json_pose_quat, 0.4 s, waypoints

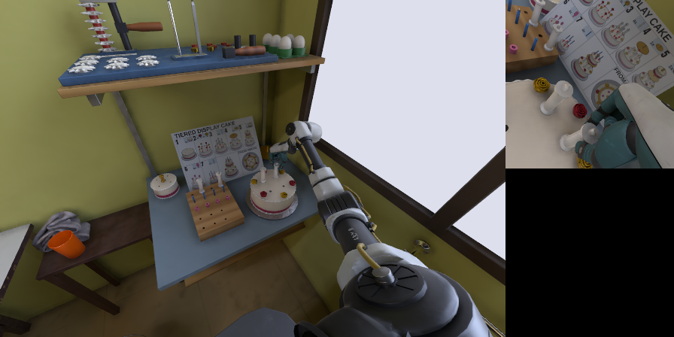R 555 -480 165, 0 3 -100, 91 42 2, 7, tips 15 29 124, 16 57 126, 7 45 63, -10 43 56, -22 41 51. Base. Head -32 40. Camera 65 -51 699, 65 -40 -65, -53 -85 0
{"arm": {"position": [0.555, -0.480, 0.165], "rotation": [0.006, -0.536, -0.844, -0.013], "gripper": 0.007, "thumb": [0.015, 0.029, 0.124], "index": [0.016, 0.057, 0.126], "middle": [0.007, 0.045, 0.063], "ring": [-0.010, 0.043, 0.056], "little": [-0.022, 0.041, 0.051]}, "base": [0.000, 0.000, 0.000], "head": [-0.558, 0.700]}

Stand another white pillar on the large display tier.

{"arm": {"gripper": 0.028, "thumb": [0.015, 0.016, 0.124], "index": [0.015, 0.075, 0.125], "middle": [0.007, 0.044, 0.067], "ring": [-0.010, 0.042, 0.059], "little": [-0.022, 0.040, 0.054]}}
